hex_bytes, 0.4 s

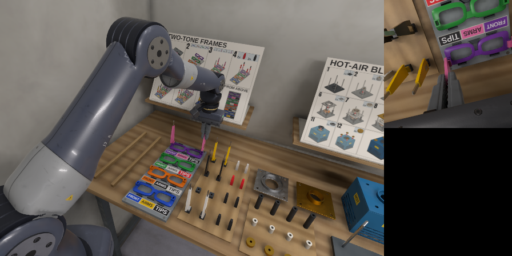R 88 459 645, 0 100 0, -92 0 40, 4. Camera 568, 4 55 83, 100 -8 0

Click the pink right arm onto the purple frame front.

80D8068A1800800800FF1
